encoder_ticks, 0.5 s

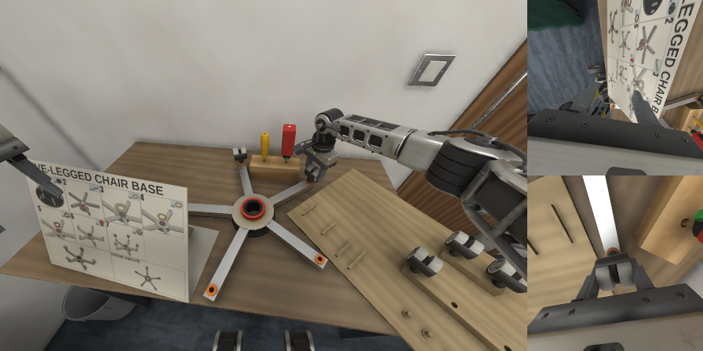R joints 75 24 -88 57 -100 79 -88, 569 -181 73, 1 0 -100, 85 53 1, 49. L joints 79 94 -54 130 -72 108 105, 271 362 307, -1 -1 -100, 91 -40 0, 62. Torso joints 435. Base. Head 0 46. Camera 120 0 529, 69 0 -72, 0 -100 0
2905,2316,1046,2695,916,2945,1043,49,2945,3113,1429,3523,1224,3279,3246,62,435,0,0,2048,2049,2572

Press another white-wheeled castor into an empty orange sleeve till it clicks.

2909,2314,1046,2692,916,2949,1042,39,2944,3114,1429,3523,1223,3278,3246,62,435,0,0,2048,2049,2572
